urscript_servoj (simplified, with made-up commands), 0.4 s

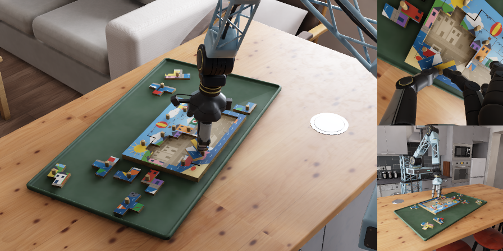R joints -2 44 -20 112 44 23 11, 692 -138 77, 15 1 -99, 45 -89 6, 9, tips 0 -16 176, 30 116 164, 0 16 178, -30 116 164. Torso joints 725. Base. Camera 73 1161 1160, 37 -73 -58, -90 -44 -3
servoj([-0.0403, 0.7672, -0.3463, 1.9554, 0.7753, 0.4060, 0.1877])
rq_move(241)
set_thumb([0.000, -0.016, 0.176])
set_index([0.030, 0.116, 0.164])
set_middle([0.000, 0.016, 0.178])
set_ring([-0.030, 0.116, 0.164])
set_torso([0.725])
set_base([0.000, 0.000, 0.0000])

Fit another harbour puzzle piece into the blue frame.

servoj([-0.1988, 0.8470, -0.5904, 1.9318, 0.9053, 0.4764, 0.7284])
rq_move(255)
set_thumb([0.000, -0.014, 0.175])
set_middle([0.000, 0.014, 0.177])
set_torso([0.726])
set_base([0.000, 0.000, -0.0002])
